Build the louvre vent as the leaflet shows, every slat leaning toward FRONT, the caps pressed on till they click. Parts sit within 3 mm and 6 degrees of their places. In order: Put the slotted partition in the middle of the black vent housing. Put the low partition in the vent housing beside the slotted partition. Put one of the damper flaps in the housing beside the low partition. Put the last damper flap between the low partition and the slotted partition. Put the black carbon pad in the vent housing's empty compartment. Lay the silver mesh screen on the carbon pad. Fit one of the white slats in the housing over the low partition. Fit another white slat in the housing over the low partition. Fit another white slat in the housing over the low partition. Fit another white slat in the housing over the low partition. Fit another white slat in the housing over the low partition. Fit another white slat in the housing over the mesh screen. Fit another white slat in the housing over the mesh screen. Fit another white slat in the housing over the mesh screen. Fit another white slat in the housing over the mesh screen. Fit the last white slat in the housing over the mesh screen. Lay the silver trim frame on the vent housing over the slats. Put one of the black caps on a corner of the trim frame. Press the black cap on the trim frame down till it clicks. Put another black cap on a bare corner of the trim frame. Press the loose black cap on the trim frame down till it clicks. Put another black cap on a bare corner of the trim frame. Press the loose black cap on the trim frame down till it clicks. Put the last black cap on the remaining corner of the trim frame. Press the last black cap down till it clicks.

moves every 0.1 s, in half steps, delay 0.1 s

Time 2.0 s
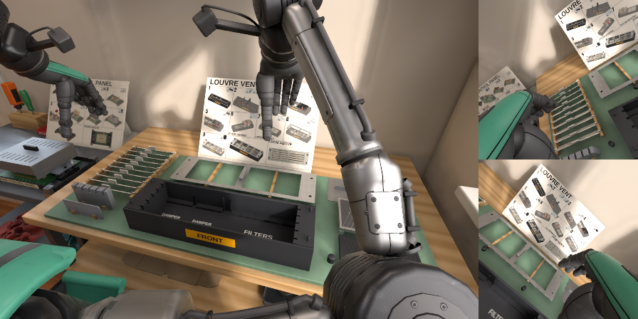C532 R512546361499600500515500599096t515488623i521606624m504606625r487607622l472604602e530554276 L415553378499600500484500401096t515512623i521394624m504394625r487393622l472396602e329526350

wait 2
Li501500500r500511501l500502501
Li502500500m501500500r500542494l502524507
Li502500500m502500500r502563467l506554496
Lr503550448l507561468
Lr502523457l505538455
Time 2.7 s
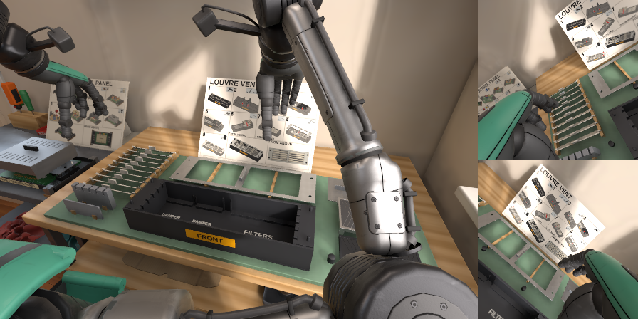C532 R512546361499600500515500599096t515488623i521606624m504606625r487607622l472604602e530554276 L415553378500600500484500401096t515512623i523395624m505394625r488438613l474424609e329526350

Ll501510466
Ll500499484
Lr500500498
Lr500499496l501500497
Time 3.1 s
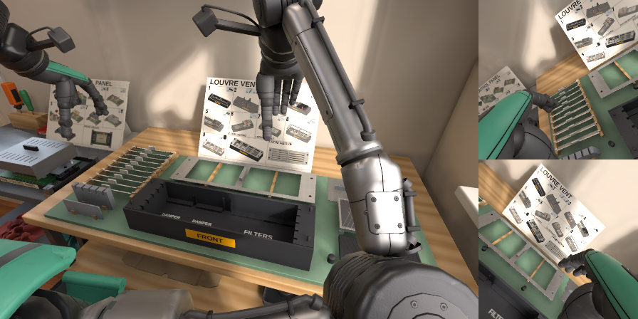C532 R512546361499600500515501599096t515488623i521606624m504606625r487607622l472604602e530554276 L415553378500600500485500401096t515512623i523394624m506394625r490461570l478461563e329526350

Ri501500500r500489501l500498501
Ri502500500m501500500r500458494l502476507
Ri502500500m502500500r502437467l506446496
Rm502500500r503450448l507439468
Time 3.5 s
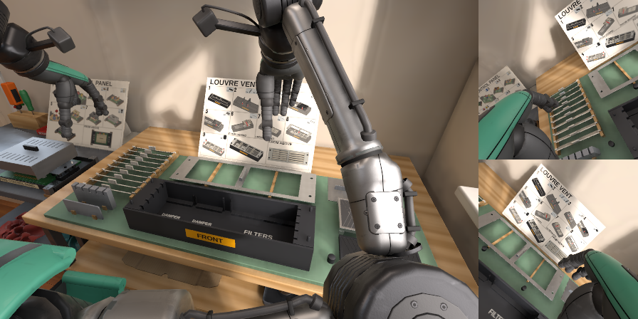C532 R512546361499600500515501599096t515488623i522605624m504606625r487590622l472597606e530554276 L415553378500600500484500401096t515512623i523394624m506394625r490460567l479461560e329526350

Rl505462455
Rl501489465
Rl500500486
Rr500501495l501500495
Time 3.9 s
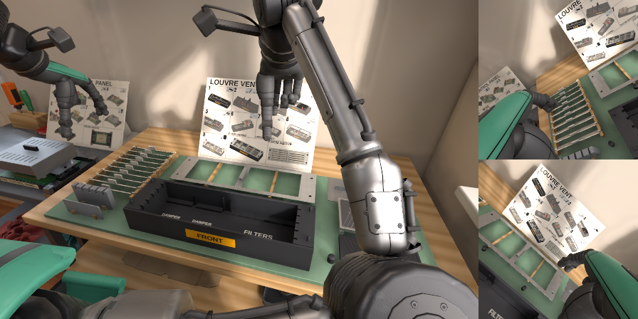C532 R512546361499600500515501599096t515488623i523606624m506606625r490540571l479538566e530554276 L415553378500600500484500401096t515512623i523394624m506394625r490460567l479461560e329526350

Rl501501497 B500497500
Rl500501497 B499489500
Rr500500499l500501499 B497479501
B496469501
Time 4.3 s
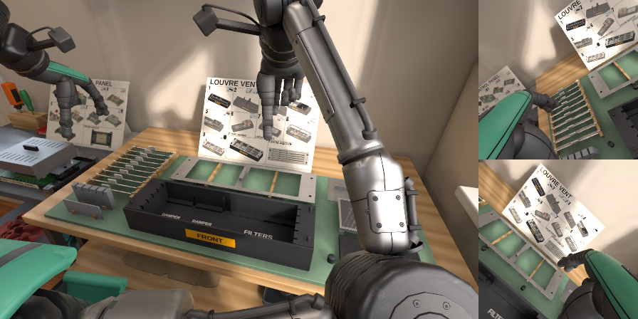C532 R513545360500600499515501599096t515488623i523606624m506606625r490541567l479539560e532554275 L416554378500600500485500401096t515512623i523394624m506394625r490460567l479461560e331526349

B496461501
B495455501
B494452502
B494451502
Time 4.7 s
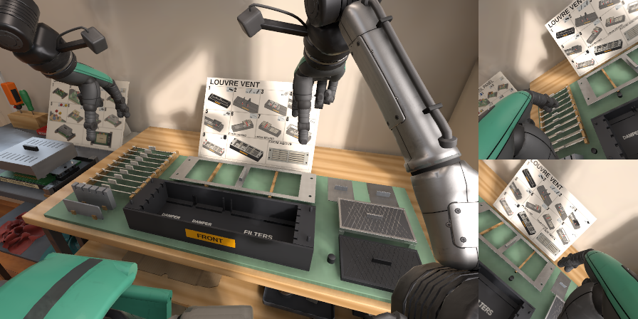C532 R529546356500600500514500599096t515488623i523606624m506606625r490541566l479539560e547554272 L432553374500600500485500401096t515512623i523394624m506394625r490460567l479461560e346526345

B495453502
B495456501
B496463501
B497471501
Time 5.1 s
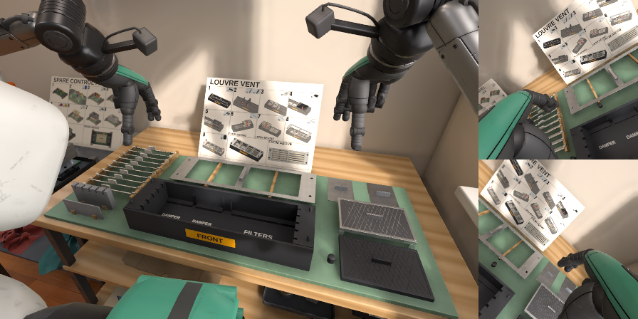C532 R548546351499600500514500599096t515488623i523606624m506606625r490541566l479539560e566554267 L452553368499600500485500401096t515512623i523394624m506394625r490460567l479461560e365526339

B498482500
B499492500
hold
hold
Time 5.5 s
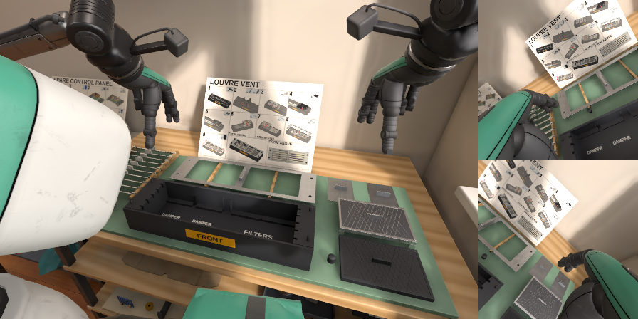C532 R557546349499600500514500599096t515488623i523606624m506606625r490541566l479539560e575554265 L460553366499600500485500401096t515512623i523394624m506394625r490460567l479461560e373526337

hold
hold
R503506495502486502500t500503501i500494501m500497500 L486508504t500497501i501506501m500503500
R501510492506470501500t500508501i500489501m500492500 L465520511502502500500t500492501i501511501m500508500
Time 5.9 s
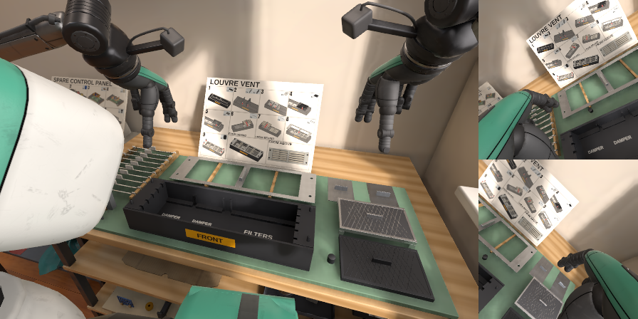C532 R556546350499600500514501599096t515488623i523606624m506606625r490541566l479539560e575554265 L459553366500600500485500401096t515512623i523394624m506394625r490460567l479461560e373526337

R501510492508464501500t500512501i501486501m500488500 L446532518502504500500t500488501i500514501m500512500
R501510492508464503500t500512500i501488500m500488500 L433538522502504500500t500488500i500512500m500512500
R503512492507464503500t500511500i500489500m500488500 L423548526502504500500t500489500i500511500m500512500
R503512492507464503500t500512500i500489500m500488500 L415552529502506500500t500488500i500511500m500512500e412548468
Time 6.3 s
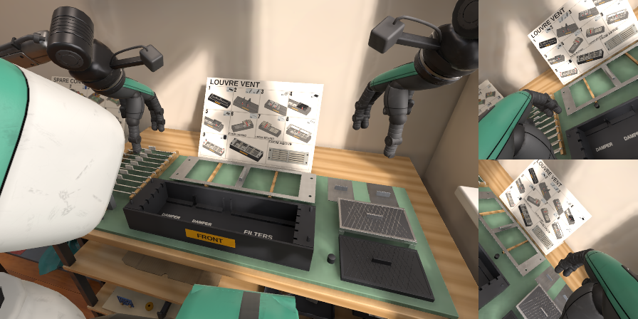C532 R557548348498600504489496599078t515500624i524590626m506594625r490541566l479539560e575556259 L449560370500600502483501401078t515500624i524410626m506406625r490460567l479461560e362532336

R503512492507464503500t500514500i500488500m500488500 L411554529502506500500t500486500i500512500m500512500e413546458
R503512492507464503500t500512500i500488500m500488500 L409554530502506500500t500488500i500512500m500512500
R503512492507464503500t500511500i500488500m500488500 L409554530504506499500t500489500i500512500m500512500
R503514492507464503500t500509500i500487500m500488500 L409556530502504500500t500491500i500506500m500511500
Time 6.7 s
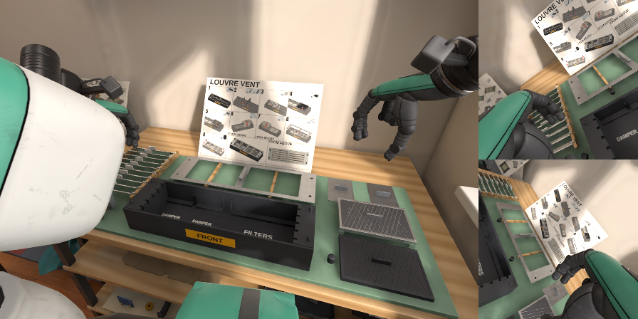C532 R557551347494599508463490592048t515515624i524576626m506579625r490541566l479539560e575558255 L430571376500600503479503402047t515485624i524424626m506421625r490460567l479461560e344543328

R503514493507464503500t500509500i500494500m500488500 L411556529502504500500t500492500i500504500m500505500
R503512493507464503500t500510500i500494500m500493500 L412554531504506497500t500497500m500504500
R503512492507464503500t500509500i500496500m500495500 L415552529504506497500t500501500m500501500
R503514492507466503500t500504500m500496500 L421550526502504500500t500497499i500503499m500504499r500500499l500500499
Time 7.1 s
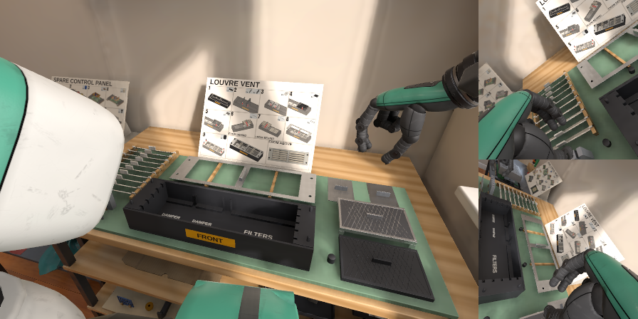C532 R558554345489599511440485578024t515526625i524565626m506565625r490541566l479539560e575558254 L411584383501600505475505403030t515476624i524432626m506431625r490460567l479461560e331554315

R505516491504474501500i500498499m500498499 L436550522502504500500t500498500i500500499m500501500
R504518489502482502500t500505499i499497499m500496499r500500499l500500499 L454548515t500496500i500502500m500501500
R503512492t500502500i500501500m500499500r500499500 L473542508502502500500t500494499i499503500m500502499r500500497l500499498
Rt500501500i500501500 L488534504t500501500i500499500m500499500r500499500l500500501
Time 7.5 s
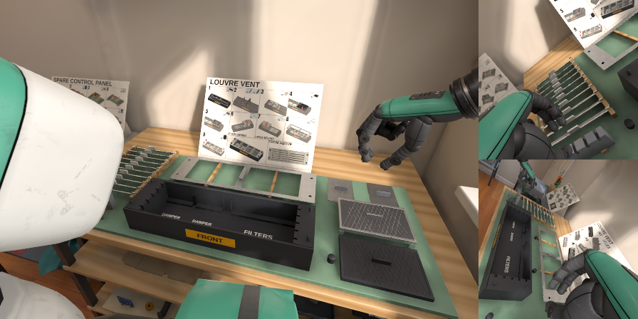C532 R558557343485598512426481564015t515531624i524560625m506561625r490541566l479539560e575559254 L398594387502600506472506404026t515474624i524433625m506433625r490460566l479461559e325559306

L496520501t500502500i500498500r500500501l500500501
Rm500501500
Rr500501500l500500501 L500500500
hold
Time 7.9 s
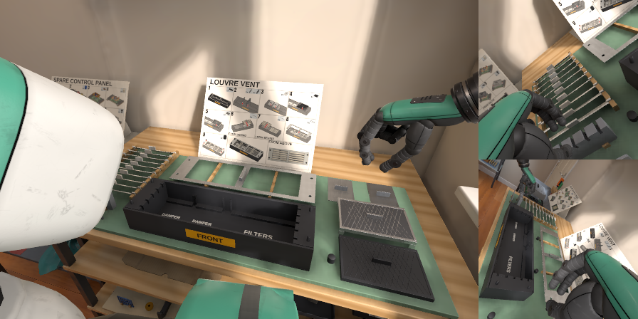C532 R558558343485598512425480564014t515533624i524561625m506561625r490540566l479539560e575559253 L396599388502600507471507404027t515474624i524433625m506432625r490460566l478461560e325560304

L502500500
L503512495500500502500
L505524493
L503534495
L502536498
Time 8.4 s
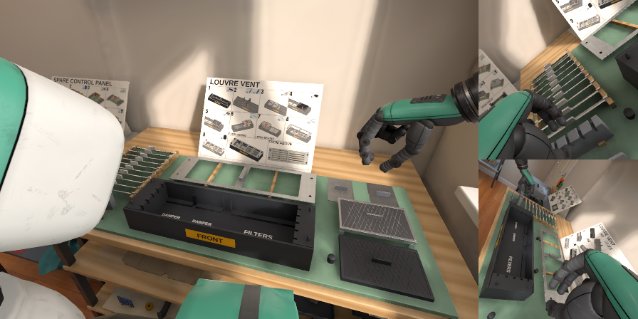C532 R558558343485598512425480564014t515533624i524561625m506561625r490541566l479539560e575559253 L397603387501600507471507404027t515474624i524433625m506432625r490460566l478461560e325561304

L500532500
L498526500
L498516500
L500508500
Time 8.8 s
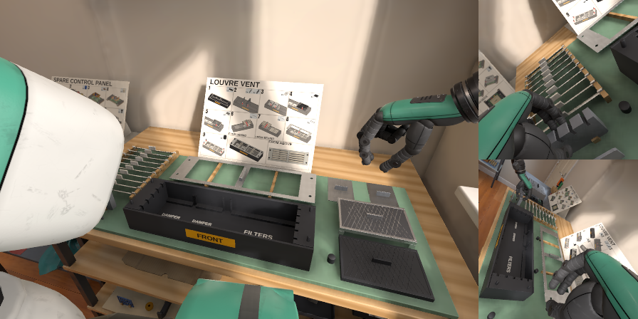C532 R558558343485598512425480564014t515533624i524561625m506561625r490541566l479539560e575559253 L397609387501600507471507405027t515474624i524433625m506432625r490460566l478461560e325562304

hold
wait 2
Lt500496500i500504500m500505500
hold
Lt500496500i500504500
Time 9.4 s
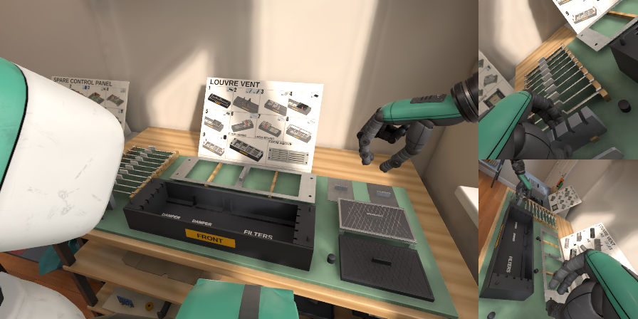C532 R558558343485598512425480564014t515533624i524561625m506561625r490541566l479539560e575559253 L397610387501600507471507405025t515473624i524433625m506433625r490460566l478461560e325562304

Lt500497500i500504500m500505500
Lt500497500i500504500
Lt500497500i500505500m500505500
Lt500501500i500505500m500502500
